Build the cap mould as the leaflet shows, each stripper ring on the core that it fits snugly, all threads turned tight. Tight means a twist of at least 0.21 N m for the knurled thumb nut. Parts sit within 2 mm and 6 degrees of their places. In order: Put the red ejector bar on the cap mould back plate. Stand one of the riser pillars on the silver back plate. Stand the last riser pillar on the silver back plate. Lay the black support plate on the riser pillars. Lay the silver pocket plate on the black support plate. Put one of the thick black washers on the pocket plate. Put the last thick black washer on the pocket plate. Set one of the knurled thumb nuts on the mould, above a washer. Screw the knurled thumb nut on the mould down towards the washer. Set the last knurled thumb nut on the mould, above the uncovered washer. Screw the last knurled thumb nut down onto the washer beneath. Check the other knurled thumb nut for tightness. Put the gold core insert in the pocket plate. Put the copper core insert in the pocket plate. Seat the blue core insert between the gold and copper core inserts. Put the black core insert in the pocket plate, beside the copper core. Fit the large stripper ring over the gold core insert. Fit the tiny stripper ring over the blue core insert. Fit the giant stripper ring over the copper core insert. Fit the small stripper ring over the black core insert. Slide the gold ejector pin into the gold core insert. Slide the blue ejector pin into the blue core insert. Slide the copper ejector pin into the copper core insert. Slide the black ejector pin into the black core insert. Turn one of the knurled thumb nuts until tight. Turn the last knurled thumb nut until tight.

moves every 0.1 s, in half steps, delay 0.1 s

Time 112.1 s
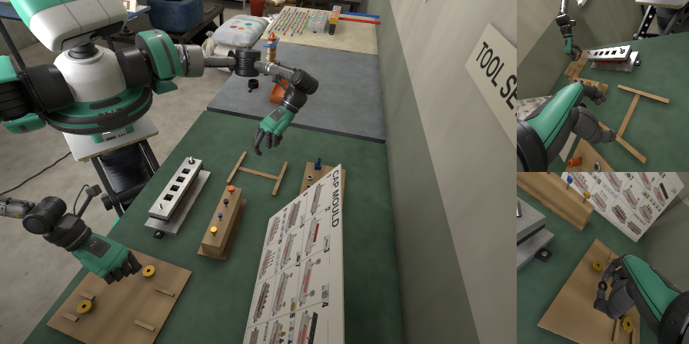C544 R428662338502600500596498471008t518530607i518562608m507545565r490541558l478541553e323589347 L516639429500600501580500560063t515492625i523415626m506414626r490460566l479461559e496608509

R531450581501490502500e523480498
R533456582501490502500e530476497
R537454580500490500500e539472499
R536454583500492500500e540468500
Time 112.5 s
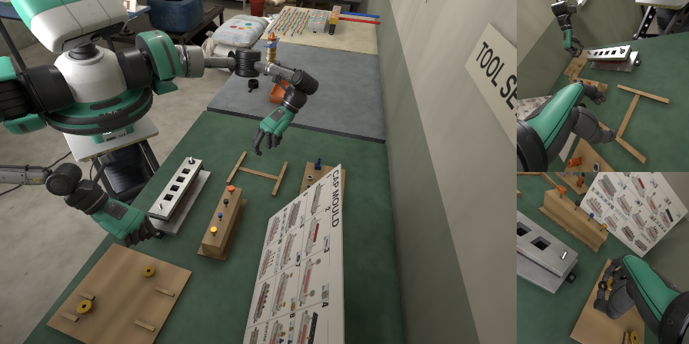C544 R435651356501600500597499478008t518530607i518562608m507545565r490542557l478541552e329584346 L516639429500600501580500560063t515492625i523415626m506414626r490460566l479461559e496607509

R531462585500492500500
R523474578500494500500
R516486564502496499500
R508500539
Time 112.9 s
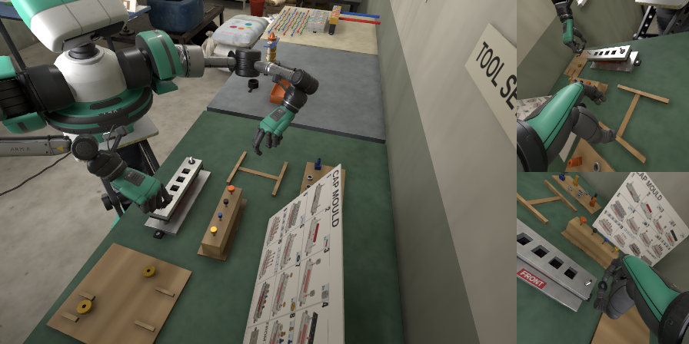C544 R440646373501600500598499482008t518530607i518562608m507545565r490542557l478541552e337579346 L516639429500600501580500560063t515492625i523415626m506414626r490460566l479461559e496608509

R503510519500498500500
R501510506
R501508502
hold
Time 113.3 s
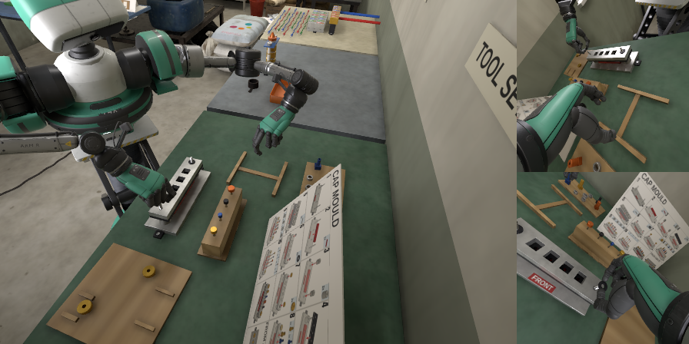C544 R441648375501600500598499483008t518530607i518562608m507545565r490542557l478541552e339580346 L516639429500600501580500560063t515492625i523415626m506414626r490460566l479461559e496608509

hold
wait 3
R502504499
R504508498
R502510499
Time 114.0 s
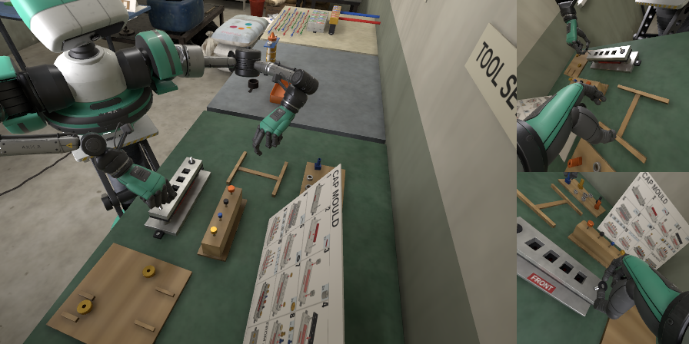C544 R441649375501600500598499483008t518530607i518562608m507545565r490542557l478541552e340581346 L516639429500600501580500560063t515492625i523415626m506414626r490460566l479461559e496608509

R500510500
R500508500
R500508500
hold
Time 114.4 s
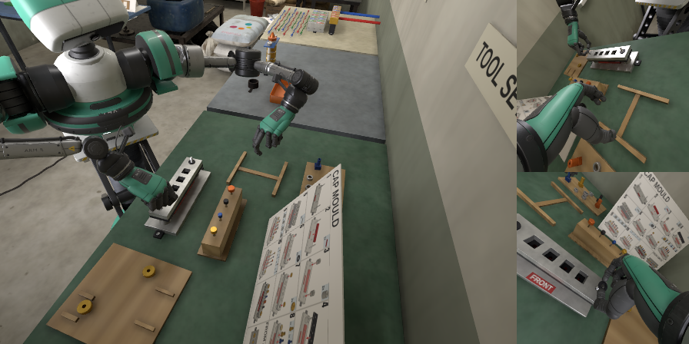C544 R441651375501600500598499483008t518530607i518562608m507545565r490542557l478541552e340582346 L516639429500600501580500560063t515492625i523415626m506414626r490460566l479461559e496608509

hold
hold
R498510501
R498522501e506506499
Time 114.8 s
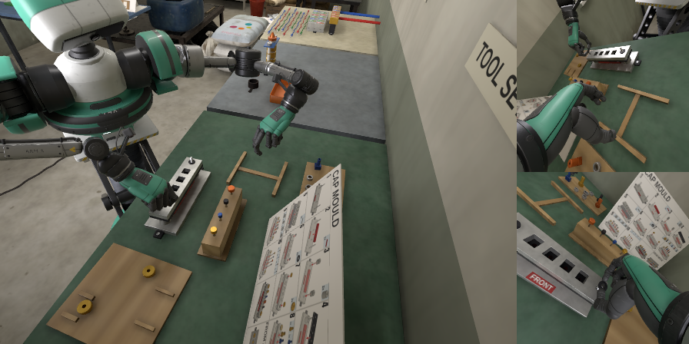C544 R441652375501600500598499483008t518530607i518562608m507545565r490542557l478541552e340582346 L516639429500600501580500560063t515492625i523415626m506414626r490460566l479461559e496608509

R500522500e506504499
R500514500
R498506501
hold
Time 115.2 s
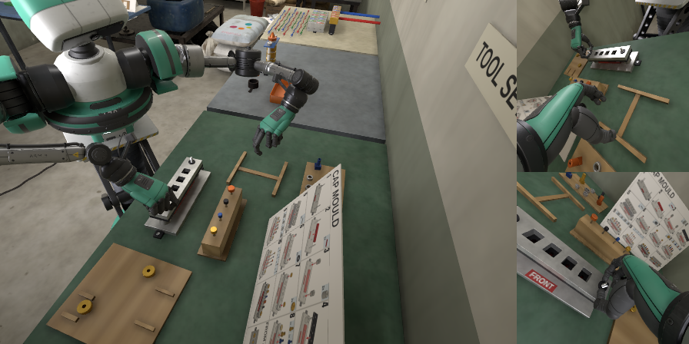C544 R441655375501600500598499483008t518530607i518562608m507545565r490542557l478541552e341583346 L516639429500600501580500560063t515492625i523415626m506414626r490460566l479461559e496607509

hold
Rt500502499i501496498
Rt500501500i500498500
Rt500499500i500501500
Rt500498500i500502500
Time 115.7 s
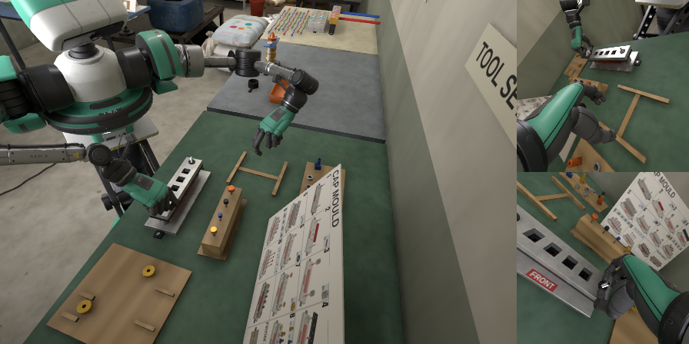C544 R441655375501600500598499483008t518530607i518563608m507545565r490542557l478541552e341583346 L516639429500600501580500560063t515492625i523415626m506414626r490460566l479461559e496607509

Rt500497500i500503500
Rt499495500i499505500m500499502r500500502l500500502
Rt500497500m500499505
Ri499503499m500499507r500499506l501497503
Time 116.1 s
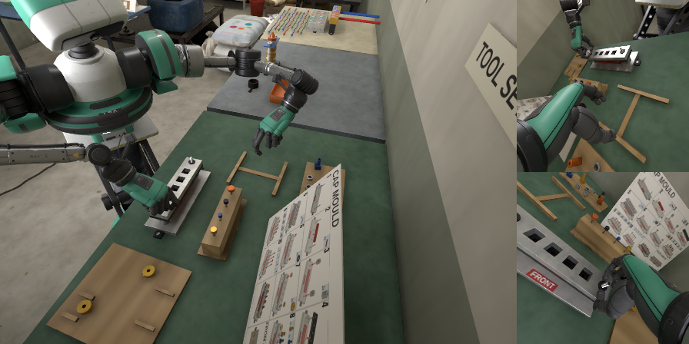C544 R441655375501600500598499483014t517526607i518567608m507544566r490542558l478541553e341583346 L516639429500600501580500560063t515492625i523415626m506414626r490460566l479461559e496607509

R500498500m500500506l501498503
R500488500m500500505r500499505l500500503
R500478500r500499503l500500503
R500476500r500500502
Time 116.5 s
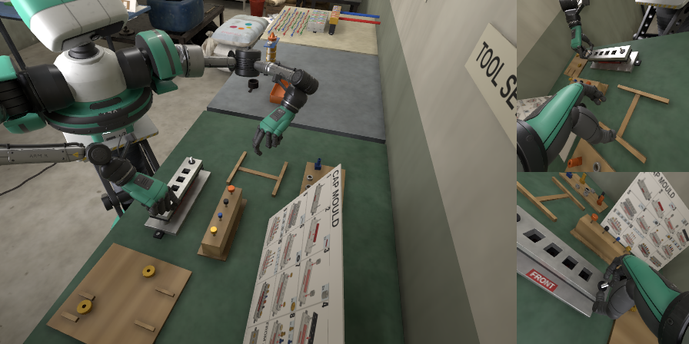C544 R441654375501600500598499482015t517525607i517568607m507543573r490541564l478540557e341582346 L516639429500600501580500560063t515492625i523415626m506414626r490460566l479461559e496607509

R500480500r500500501
R500488500l501500501
hold
R500498500
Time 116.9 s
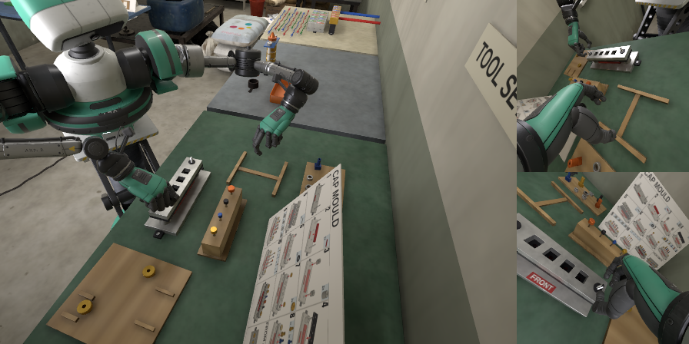C544 R441650375501600500598499483015t518525607i517569607m506543574r490540566l479539559e340581346 L516639429500600501580500560063t515492625i523415626m506414626r490460566l479461559e496607509

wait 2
Rt500498504i500504506m499500504
Rt500488513i500515515m499505522
Rt499475517i502528517m498528544
Rt498468512i503528510m500552545
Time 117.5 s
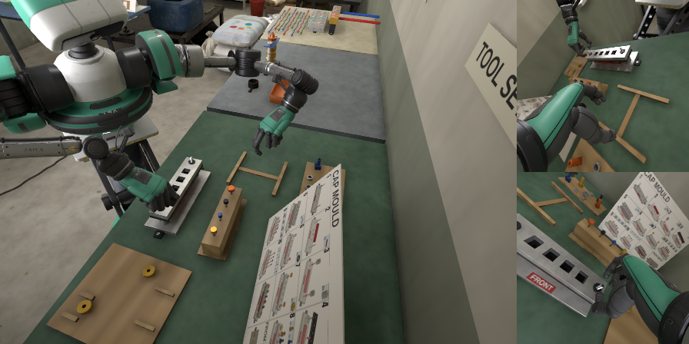C544 R441650375501600500598499483027t518519616i517579619m506544588r490540566l479539559e340581346 L516639429500600501580500560063t515492625i523415626m506414626r490460566l479461559e496607509

Rt499475504i505520502m498552528
Rt499487499i505509499m503539508
Rt499494499i504504499m502519500
hold
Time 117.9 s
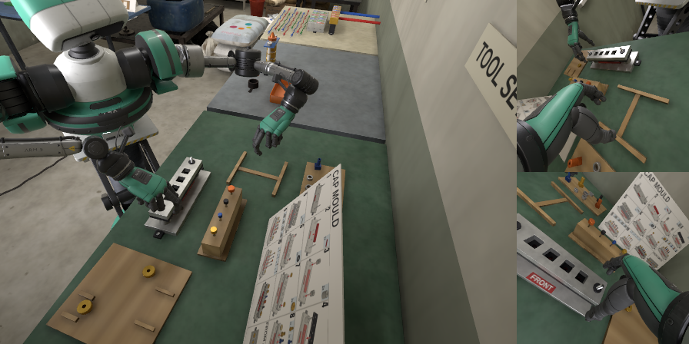C544 R441650375501600500598499483096t516490624i522604625m505601626r490540566l479539559e340581346 L516639429500600501580500560063t515492625i523415626m506414626r490460566l479461559e496607509

hold
hold
hold
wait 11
R500492478500504500500
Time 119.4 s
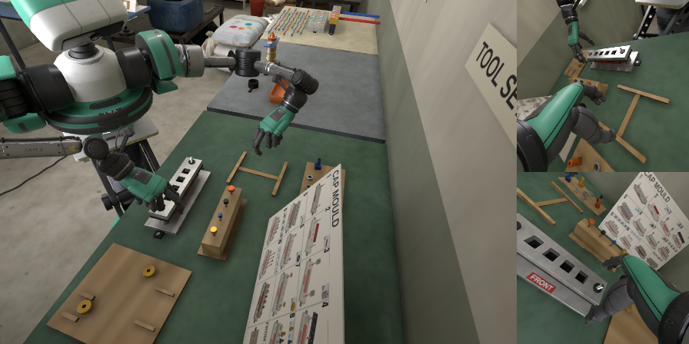C544 R441650375501600500598499483096t515488623i524605624m507607625r490540566l479539559e340581346 L516639429500600501580500560063t515492625i523415626m506414626r490460566l479461559e496607509

R499486452500510500500t500508501i500493501m500497500
R496490424500508500500t500513501i500487501m500491500
R495502404500504500500t500516501i500485501m500488500e472506498
R496518397500498500500t500513500i500487500m500488500e479510499
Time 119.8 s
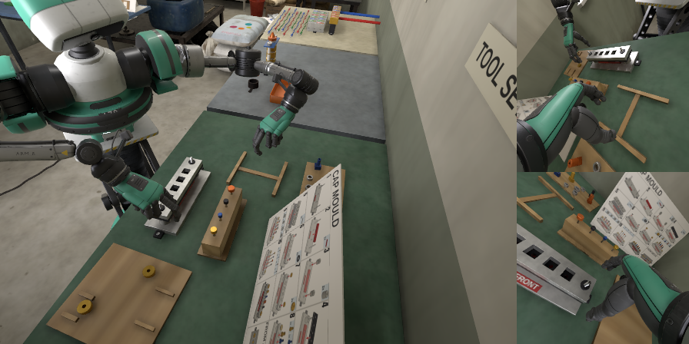C544 R441649363501600500598499478086t515497624i524596625m507601625r490540566l479539559e335582346 L516639429500600501580500560063t515492625i523415626m506414626r490460566l479461559e496607509

R497528399500494500500t500513500i500487500m500488500
R497534408500492500500t500514500i500488500m500488500
R497532421499492498500t500507500i500493500m500488500
R496526446499494498500t500505500i500495500m500488500
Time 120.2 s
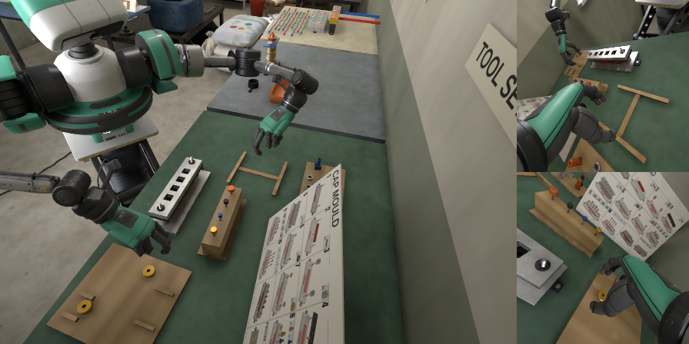C544 R441655342501600501598499482054t515514624i524580625m506586625r490540566l479539559e334587345 L516639429500600501580500560063t515492625i523415626m506414626r490460566l479461559e496607509

R498520472t500503500i500496500m500495500
R499512489i500497500m500495500
R501506497498498501500t500501500i500499500m500499500
Rt500505499i500497499m500496499r500500498l500500498
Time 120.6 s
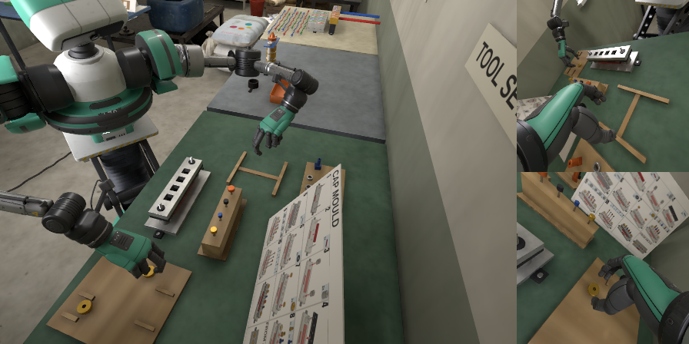C544 R440659336501600500599499484044t515517624i524576625m506577625r490540566l479539559e334589345 L516639429500600501580500560063t515492625i523415626m506414626r490460566l479461559e496607509

R500500500500500500500t500501500i500499500m500499500r500500501l500500501
Rt500504500i500497500m500497500r500500499l500500499
R498498501t500499501i500501501m500501501r500500501l500500501
hold
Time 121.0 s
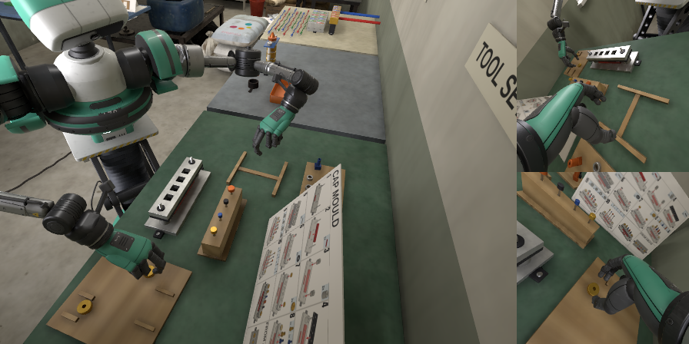C544 R440659336501600500599499485038t515520624i524573625m506574625r490540565l479539559e334589345 L516639429500600501580500560063t515492625i523415626m506414626r490460566l479461559e496607509

Ri500502500m500501500
Rt500499500
hold
R500502500
R501516502
R499528503
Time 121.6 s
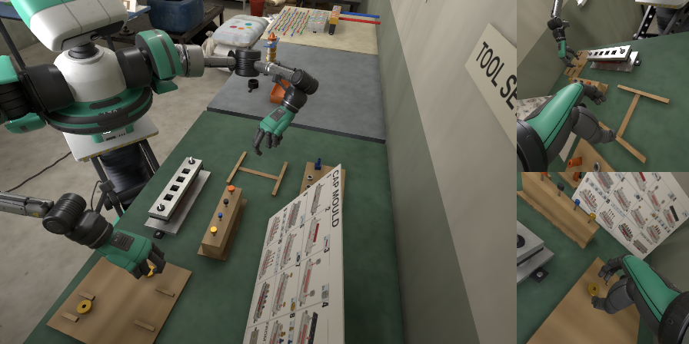C544 R440660336501600500599499485042t515518625i524575625m506575625r490540566l479539559e335590345 L516639429500600501580500560063t515492625i523415626m506414626r490460566l479461559e496607509

R498532501
R500526500e506504499
R500516500
hold
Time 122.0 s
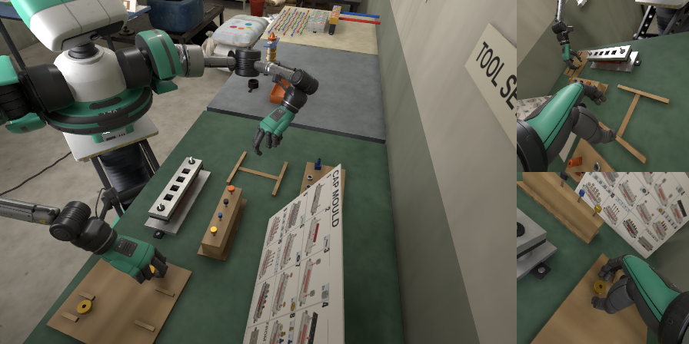C544 R440666336501600500599499485042t515518625i524575625m506575625r490540566l479539559e336591344 L516639429500600501580500560063t515492625i523415626m506414626r490460566l479461559e496607509

hold
Rt500504500i500497500m500497500
Rt500506500i500495500m500495500
Rm500495500
Rt500505500i500495500m500495500
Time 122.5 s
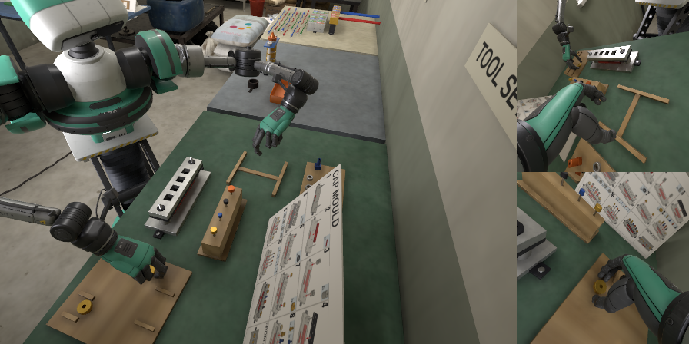C544 R440666336501600500599499485033t515523625i524571625m506571625r490540566l479539559e336591344 L516639429500600501580500560063t515492625i523415626m506414626r490460566l479461559e496607509

Rt500505500i500495500m500495500
Rt500505500i500495500m500495500
Rt500505500i500495500m500495500
Rt500500499i500497500m500501500
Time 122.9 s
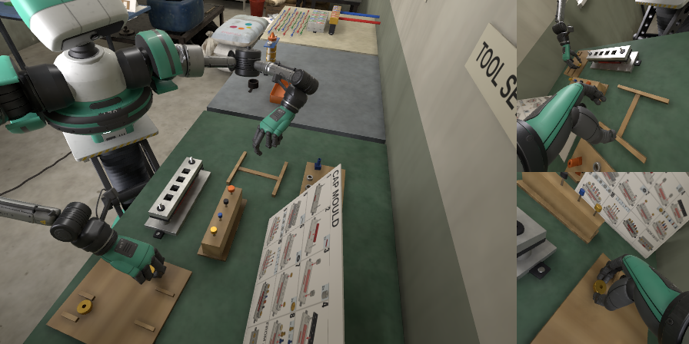C544 R440666336501600500599499485025t515526625i524566626m506567626r490540566l479539559e336591344 L516639429500600501580500560063t515492625i523415626m506414626r490460566l479461559e496607509

Rt500509497i499497499m500496498r500500499
Rt501519495i499493498m499492497r500500497l500500497
Rt502522494i499492497m499490496l501500497
Rt502520494i499491497r500500497
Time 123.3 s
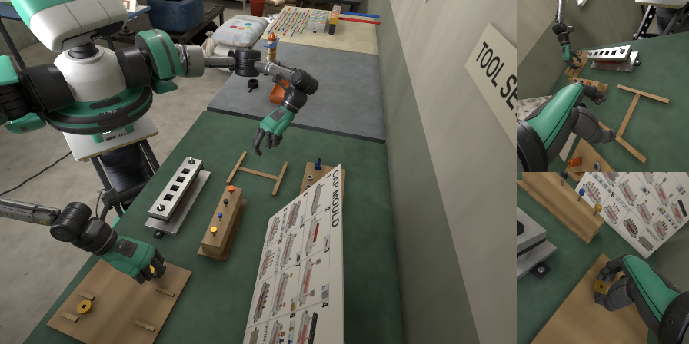C544 R440666336501600500599499485022t515529624i524566625m506566625r490540564l479539557e336591344 L516639429500600501580500560063t515492625i523415626m506414626r490460566l479461559e496607509

Ri499490497m500489496r500500497l501501498
Rt501520494l501500498
Rr500500497l500500498
R499496503t501521493i498489497r500500497l500500498
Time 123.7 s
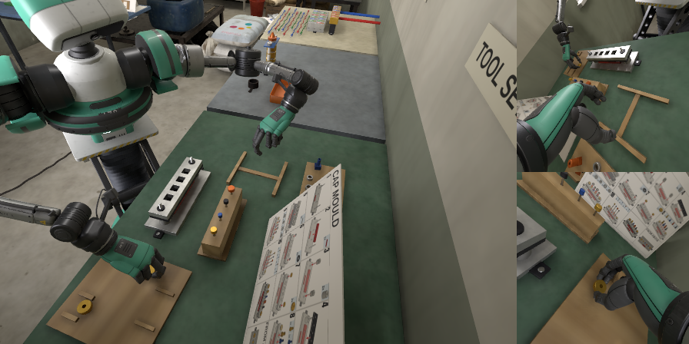C544 R440666336501600500599499485021t516529624i524565625m506566625r490540561l479540555e336591344 L516639429500600501580500560063t515492625i523415626m506414626r490460566l479461559e496607509

R501478506500498500500m500489496l500500498
R505458515500494500500t501522493r500501497l500501498
R513442540500488500500l500501498
R520434564500480500500
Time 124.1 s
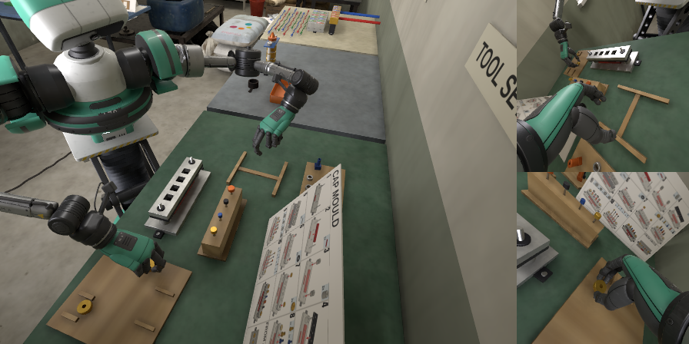C544 R442658340501600500599499489021t515529624i524565625m506566625r490541557l479541552e335589345 L516639429500600501580500560063t515492625i523415626m506414626r490460566l479461559e496607509

R524432577500476500500e515470504
R524436586500472500500r500501499l500501499e520472504
R519448593500464500500e521480503
R513460598500458500500e523488502
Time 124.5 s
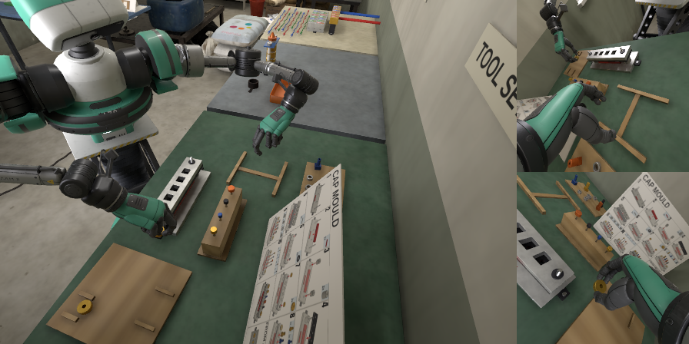C544 R446645359501600500599499511021t515529624i524565625m506566625r490542556l478542551e339583345 L516639429500600501580500560063t515492625i523415626m506414626r490460566l479461559e496607509

R506472604502454499500r499502499e522498500
R499484607503450501500e529506499
R495492607501446502500e533508499
R495498607500446500500
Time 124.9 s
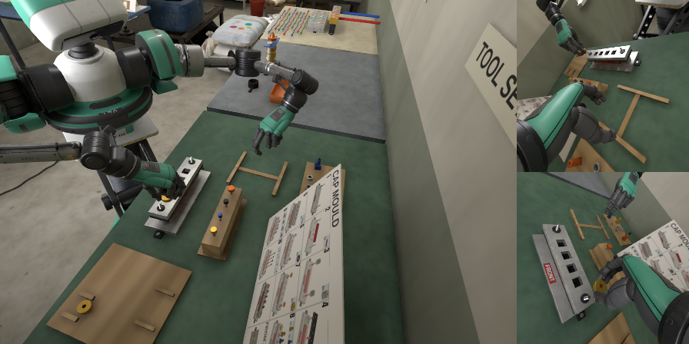C544 R446641382501600500588499547021t515529624i524565625m506566625r490543556l478542551e345583346 L516639429500600501580500560063t515492625i523415626m506414626r490460566l479461559e496608509

R500498609502448499500
R506496608503452501500
R516492606501458502500e577502516
R528490602500464500500e579496521
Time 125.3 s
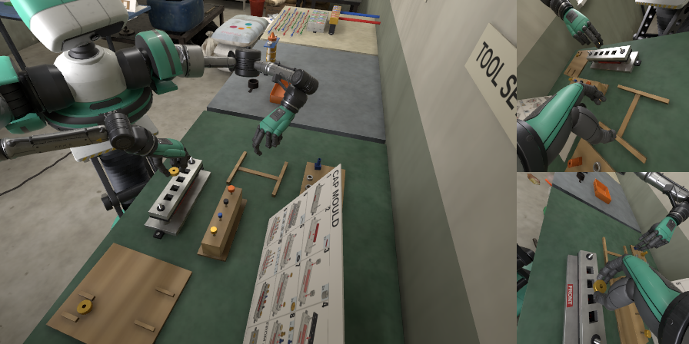C544 R447640405500600500566500576021t515529624i524565625m506566625r490543556l478542551e359586348 L516639429500600501580499560063t515492625i523415626m506414626r490460566l479461559e496607509

R533492591502472499500e580500527
R531500576502478499500
R521508548500486500500
R509516522
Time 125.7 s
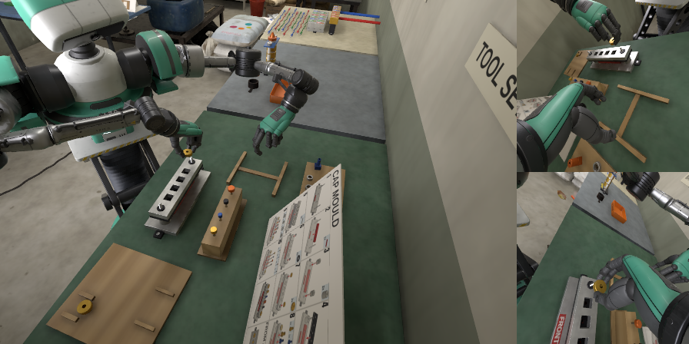C544 R453640422500600500551500586021t515529624i524565625m506566625r490543556l478542551e374586353 L516639429500600501580500560063t515492625i523415626m506414626r490460566l479461559e496607509

R502514508
R501508502501500497500
hold
R499500498
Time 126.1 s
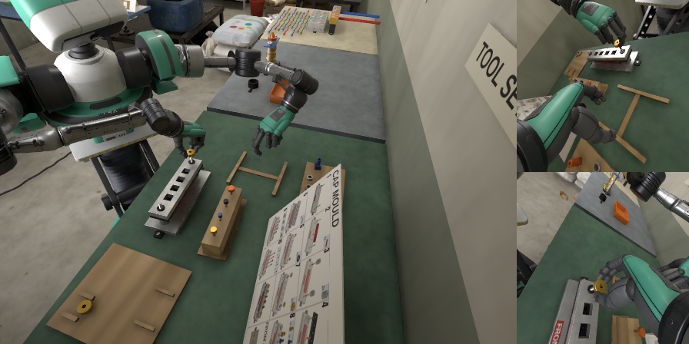C544 R454642423501600501551499586021t515529624i524565625m506566625r490543556l478542551e374587353 L516639429500600501580500560063t515492625i523415626m506414626r490460566l479461559e496607509

hold
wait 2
R498504501
R499508503
R498510501
